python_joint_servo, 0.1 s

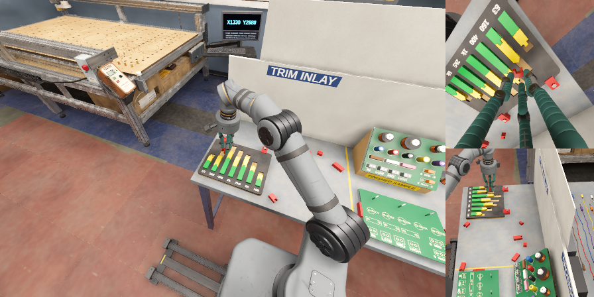R joints 11 -63 53 48 -27 93 27, 507 363 59, -1 1 -100, 4 100 1, 27. Torso joints 698. Base. Camera 12 195 674, 60 23 -77, 35 -94 0
arm.servo_j([0.185, -1.107, 0.928, 0.843, -0.474, 1.629, 0.469])
arm.gripper.move(0.027)
torso.move(0.698)
base.move(0.000, 0.000, 0.000)

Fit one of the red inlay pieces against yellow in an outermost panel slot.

arm.servo_j([0.033, -1.002, 0.963, 0.768, -0.496, 1.686, 0.135])
arm.gripper.move(0.024)
torso.move(0.697)
